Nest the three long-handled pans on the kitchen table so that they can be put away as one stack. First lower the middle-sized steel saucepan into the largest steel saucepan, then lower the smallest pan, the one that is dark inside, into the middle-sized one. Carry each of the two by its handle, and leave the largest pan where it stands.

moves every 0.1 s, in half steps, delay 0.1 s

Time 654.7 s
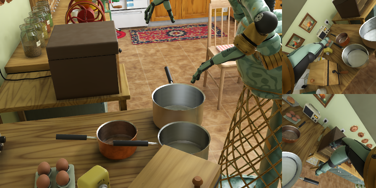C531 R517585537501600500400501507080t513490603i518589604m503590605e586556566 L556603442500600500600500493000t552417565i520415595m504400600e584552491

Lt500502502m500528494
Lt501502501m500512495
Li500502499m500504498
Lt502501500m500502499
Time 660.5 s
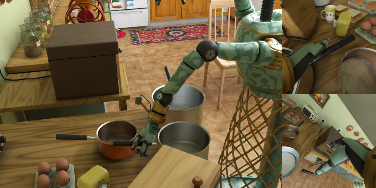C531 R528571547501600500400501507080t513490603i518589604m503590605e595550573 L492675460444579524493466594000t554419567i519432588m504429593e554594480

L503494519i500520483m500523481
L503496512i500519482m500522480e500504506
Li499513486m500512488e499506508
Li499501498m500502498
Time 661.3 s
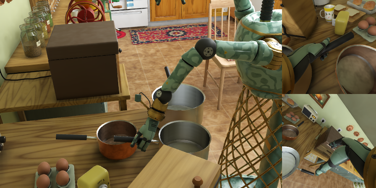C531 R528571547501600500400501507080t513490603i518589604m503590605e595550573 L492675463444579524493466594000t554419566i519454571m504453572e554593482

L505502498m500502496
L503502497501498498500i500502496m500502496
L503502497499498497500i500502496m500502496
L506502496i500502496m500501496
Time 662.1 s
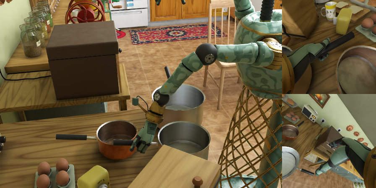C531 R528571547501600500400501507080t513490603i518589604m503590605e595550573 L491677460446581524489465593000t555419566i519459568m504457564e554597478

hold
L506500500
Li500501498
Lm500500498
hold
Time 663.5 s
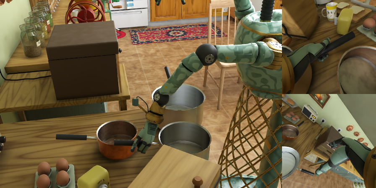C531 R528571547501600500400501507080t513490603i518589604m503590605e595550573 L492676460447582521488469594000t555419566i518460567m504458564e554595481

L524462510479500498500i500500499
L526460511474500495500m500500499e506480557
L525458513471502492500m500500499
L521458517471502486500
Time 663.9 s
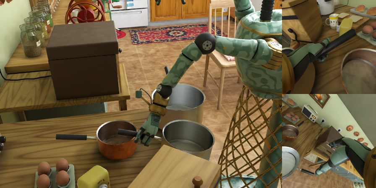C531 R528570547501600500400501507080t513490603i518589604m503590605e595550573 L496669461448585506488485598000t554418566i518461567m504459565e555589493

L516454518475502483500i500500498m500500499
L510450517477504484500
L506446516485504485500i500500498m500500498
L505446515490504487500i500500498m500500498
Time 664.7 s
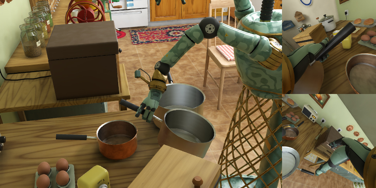C531 R528570547501600500400501507080t513490603i518589604m503590605e595550573 L498652466459591490492508599000t552416564i518462568m504460568e559580498

hold
Li501500496
hold
L508490506
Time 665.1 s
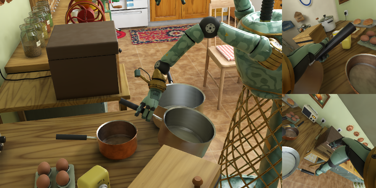C531 R528571547501600500400501507080t513490603i518589604m503590605e595550573 L498652466459591490492507599000t552416564i518463567m504461565e559580498

L508480512498504495500
L508468523498508495500
L508456534499510493500
L510446548497514492500
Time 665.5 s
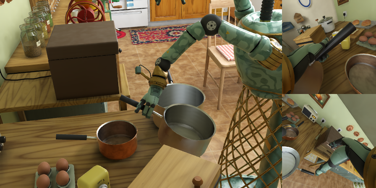C531 R528571547501600500400501507080t513490603i518589604m503590605e595550573 L498647469459591491496508600000t552416564i518463567m504461565e562576500

L513440562497520492500e521468507
L516444576498524490500e522472509
L517456583496526490500e518480510
L518472590495528491500e509488504
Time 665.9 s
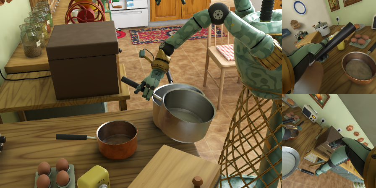C531 R528571547501600500400501507080t513490603i518589604m503590605e595550573 L500636483461592496511509599000t552416564i518463566m504461565e569568504

L521484594495530491500e502494496
L522496596496532490500e497502497
L526502598496534490500e493510506
L530506599493534491500e490514509
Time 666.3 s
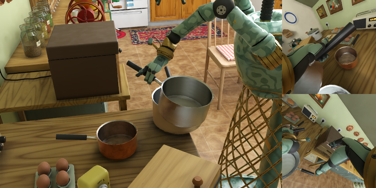C531 R528571547501600500400501507080t513490603i518589604m503590605e595550573 L504634504464593502534511593000t552416564i518463566m504461565e571566505

L532506598492534492500e486518507
L535506597494534493500e482522506
L538508596492534492500e479530509
L540508595492534492500e479534513
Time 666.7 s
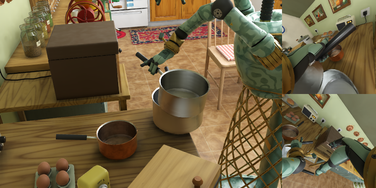C531 R528571547501600500400501507080t513490603i518589604m503590605e595550573 L511636526468594506556514581000t552416564i518463566m504461565e569569507

L541508593492534492500e480538517
L543508590492534492500e481542520
L543510583492532494500e484544523
L538510568493528495500e484544522
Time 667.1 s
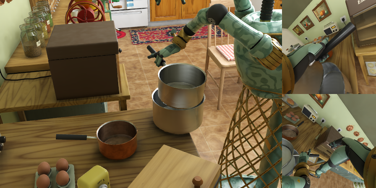C531 R528571547501600500400501507080t513490603i518589604m503590605e595550573 L519638546472596510575515564000t552416564i518463566m504461565e566576511

L532510553493522495500e489540521
L523506533493516497500e493532517
L516504520494510498500e495522511
L510500507
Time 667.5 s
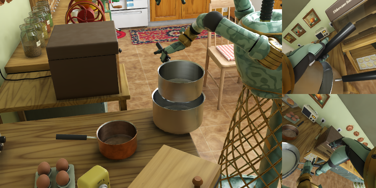C531 R528571548501600500400501507080t513490603i518589604m503590605e595550573 L525640557475596511584516551000t552416564i518463566m504461565e565582514

hold
L504496495494500498500
hold
L503496497492500499500
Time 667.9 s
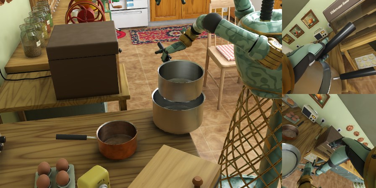C531 R528571547501600500400501507080t513490603i518589604m503590605e595550573 L525641558476596511585516551000t552416564i518463566m504461565e565582514

hold
hold
hold
hold
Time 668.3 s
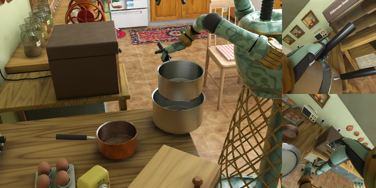C531 R528571547501600499400501507080t513490603i518589604m503590605e595550573 L525641558476596510585516550000t552416564i518463566m504461565e565582514

L503496493
L502498490
L501496492494500498500
hold
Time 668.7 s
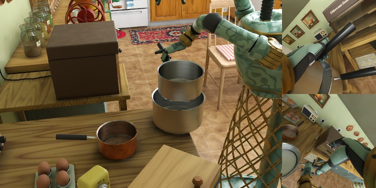C531 R528571547501600500400501507080t513490603i518589604m503590605e595550573 L525641557476597510585516550000t552416564i518463566m504461565e565582514

hold
hold
L503502497496500500500
L503510497495502502500
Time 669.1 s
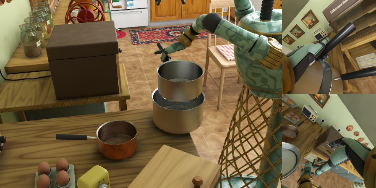C531 R528571547501600500400501507080t513490603i518589604m503590605e595550573 L525641557476597510585516550000t552416564i519463566m504461565e565582514

L502522496495502502500e492524499
L502534496497502503500e484542497
L502548496e483552495
L502556494497500501500e486556498
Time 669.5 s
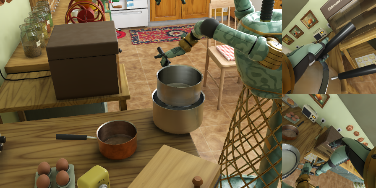C531 R528571547501600500400501507080t513490603i518589604m503590605e595550573 L524649558474596511585518549000t552416564i519463566m504461565e562590513

L504556495500500500500e488556497
L506552496502500501500e489554489
L505540493506500502500e489544485
L506528492509500504500
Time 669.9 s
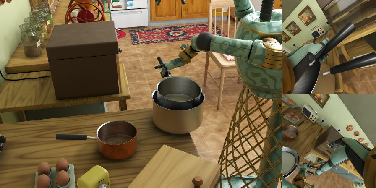C531 R528571547501600500400501507080t513490603i518589604m503590605e595550573 L524661557472595516585517550000t552416564i519463566m504461565e559601511

L506516492509500504500
L506508492509500504500
L505502493506500502500
L505498493502500501500
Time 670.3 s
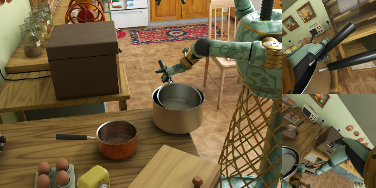C531 R528571547501600500400501507080t513490603i518589604m503590605e595550573 L525664556469592525584514552000t552416564i519463566m504461565e558603509

hold
hold
L503496497
hold
L503500497500500500500t501502502i500499498m500498497
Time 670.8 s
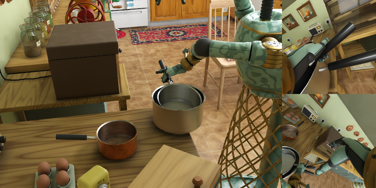C531 R528571547501600500400501507080t513490603i518589604m503590605e595550573 L525664556468591527584514552000t552416564i519463566m504461565e557603508

Li500495505m500496505
Lt501502502i500483516m500488519
L503496497t502503502i501474518m500472526
Lt503503503i501475515m500473522
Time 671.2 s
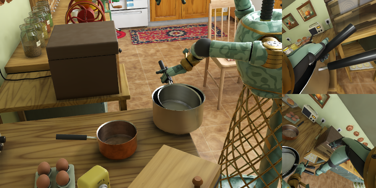C531 R529570547500600500400500507080t513490603i518589604m503590605e595550573 L525664556468591527584514552000t552417565i518451580m504451582e557603508

Lt503503503i501481509
Lt502502502i501490504m500489504
Li500496501m500495501
hold
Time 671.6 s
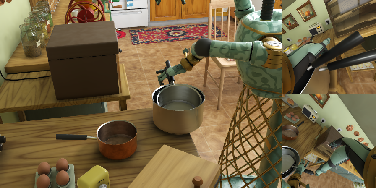C531 R528571547501600500400501507080t513490603i518589604m503590605e595550573 L525664556469591526584514552000t554420567i520432589m504430594e557603508

hold
hold
hold
hold
L501496498
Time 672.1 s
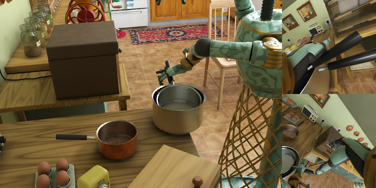C531 R528571547501600500400501507080t513490603i518589604m503590605e595550573 L525664556469591526584514552000t555420568i519433588m504429593e557603508

L500492496
L500482489
L504470486
L507452483
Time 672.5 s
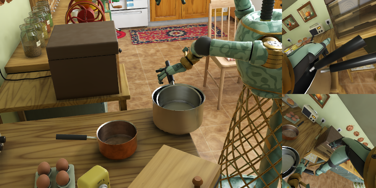C531 R528571547501600500400501507080t513490603i518589604m503590605e595550573 L524660555469591526584514552000t555420568i519433588m504429593e557600506

L509442478
L504446465499502497500
L493458449497504497500
L474482433496506494500e491484429
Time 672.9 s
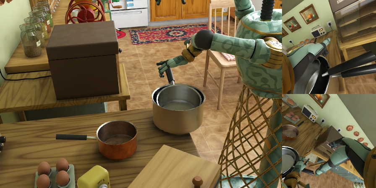C531 R528571547501600499400501507080t513490603i518589604m503590605e595550573 L525649547470592526585513550000t555420568i519433588m504429593e555591497

L458506419494508493500e492498416
L450518412495510491500e496504416
L449520411495510491500e503504421
L449522411492510492500e508510425
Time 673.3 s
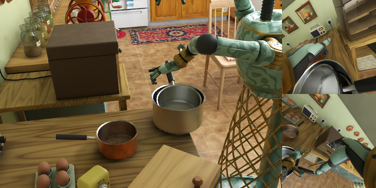C531 R528571547501600500400501507080t513490603i518589604m503590605e595550573 L514652529478594525589509544000t555420568i519433588m504429593e555590479

L448520413492510492500
L448520413493510491500
L448522413494510493500
L448522413494510493500
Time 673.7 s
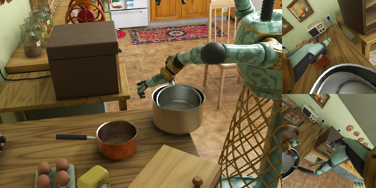C531 R528571547500600500400501507080t513490603i518589604m503590605e595550573 L502657509486597522593505536000t555420568i519433588m504429593e558592465

L449522415492510492500
L450520418492510492500
L456518425494508493500
L467512445495506496500
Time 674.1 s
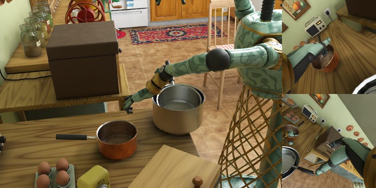C531 R528571547501600500400501507080t513490603i518589604m503590605e595550573 L491662491494598518596500529000t555420568i519433588m504429593e559596461

L482508466496504498500
L493502486
hold
hold
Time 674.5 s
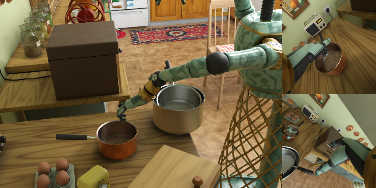C531 R528571547501600500400501507080t513490603i518589604m503590605e595550573 L487663486495598517596500527000t555420568i519433588m504429593e558597462

L506500502
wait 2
L507500505
L508500508
hold
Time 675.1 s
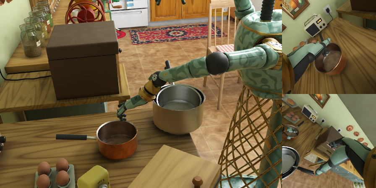C531 R528571547501600500400501507080t513490603i518589604m503590605e595550573 L488663486495598517596500527000t555420568i519433588m504429593e558597462

hold
hold
L506508502
L506520502
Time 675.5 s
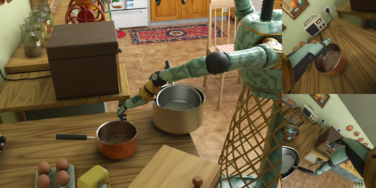C531 R528571547501600500400501507080t513490603i518589604m503590605e595550573 L488665486495598517596500527000t555420568i519433588m504429593e558598462

L507536505500502500500
L508548506
L510550507e496538514
L514542508e497536507
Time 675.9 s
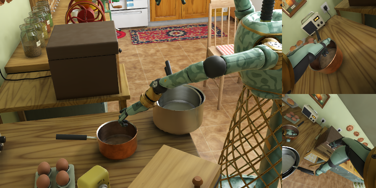C531 R528571547501600500400501507080t513490603i518589604m503590605e595550573 L489674487496598517596500526000t555420568i519433588m504429593e557603464

L521528507500504500500e500520500
L529514503500508500500
L537504494500514500500
L546500483500520500500
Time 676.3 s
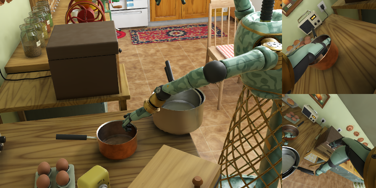C531 R528571547501600500400501507080t513490603i518589604m503590605e595550573 L493678487497598517598500520000t555420568i519432588m504429593e559604460

L551500476500520500500
L553500472498516499500
L552498470500510500500i500503499
L551500467i500504499
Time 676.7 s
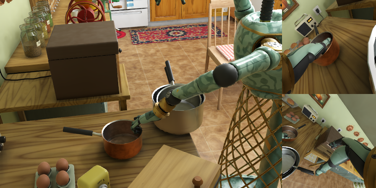C531 R528571547501600500400501507080t513490603i518589604m503590605e595550573 L503678481499598517600500508000t555420568i519430589m504429593e566603449

L548500464500496500500
R503502503 L544500462498490499500
L539500460498486499500i500503499m500501500
L536500456500486500500
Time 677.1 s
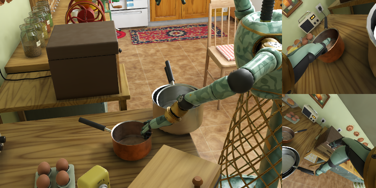C531 R528571547501600500400501507080t513490603i518589604m503590605e595550573 L512678472498599517599500514000t555420568i519433588m504428594e574603441

L533500453500486500500i500502500
L528500449501488498500
L524500449501498498500i500499501m500503499
L520500448498506499500m499503499
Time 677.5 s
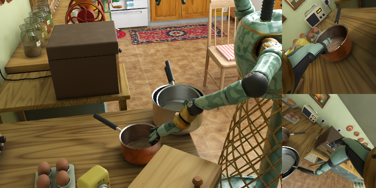C531 R528571547501600500400501507080t513490603i518589604m503590605e595550573 L518678461497598518598499520000t555420568i519435588m505428594e582603435

L518500447498516499500i500498500
L519504456501524498500
L517512479506524496500i500499500m499502500e465462522
L507502468500516500500e436438545
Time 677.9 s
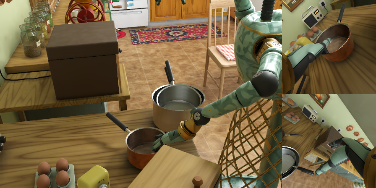C531 R528571547501600500400501507080t513490603i518589604m503590605e595550573 L521680453502598520600497505000t555420568i520433588m504428593e583599435

L495488450493508506500m499503500e434444553
L497488455493508506500m499503499e451468544
R506500502 L503494462497516501500e455494540
L504498458500524500500
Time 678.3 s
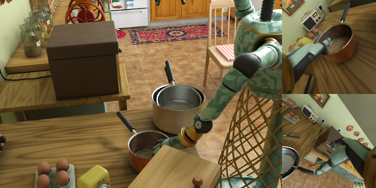C531 R528571547501600500400501507080t513490603i518589604m503590605e595550573 L520678443500599517600501495000t555420568i520433588m504430593e573591444

L505498467501522498500
L505498478499514497500
L501498492498506499500
L497496503m500501500
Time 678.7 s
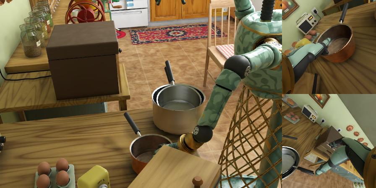C531 R528571547501600500400501507080t513490603i518589604m503590605e595550573 L520678437504598517598499483000t555420568i520433588m504430593e569594446

L489486511
L485474515
L484458517m500499500
L485442520502498501500
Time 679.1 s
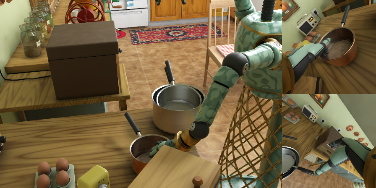C531 R528571547501600500400501507080t513490603i518589604m503590605e595550573 L517673439504599517599499483000t555420568i520433588m504431593e568590449

L480444531506492502500
L472458545510486502500m500499500
L462478560514478502500
L453496571519472501500e481506525
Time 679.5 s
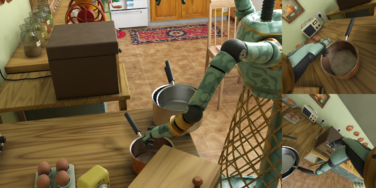C531 R528571547500600500400501507080t513490603i518589604m503590605e595550573 L510664449500597524600501494000t555420568i520433588m504430593e566583455

L450504579521470502500
L451504579520470504500
L451502579520472504500
L451502579520472504500
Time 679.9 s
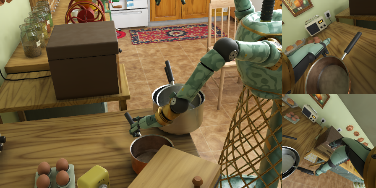C531 R528571547501600500400501507080t513490603i518589604m503590605e595550573 L498664466492592538599502516000t555420568i520433588m504430593e562586460

L452504578520472504500
L456504573520472504500
L469502558516478503500
L483502541510486502500
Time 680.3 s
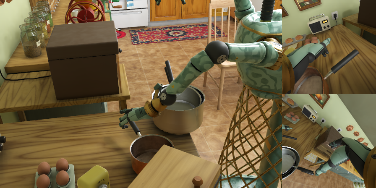C531 R528571547501600500400501507080t513490603i518589604m503590605e595550573 L487665481482586548594500535000t555420568i520433588m504430593e557590467

L493500521
L501498509502498501500
hold
hold
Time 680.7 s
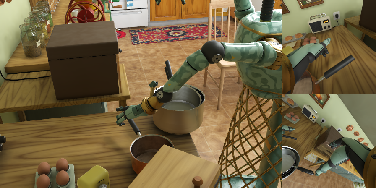C531 R528571547501600500400501507080t513490603i518589604m503590605e595550573 L485665484481585549592499538000t555420568i520433588m504430593e557591469

hold
hold
L508500506
hold
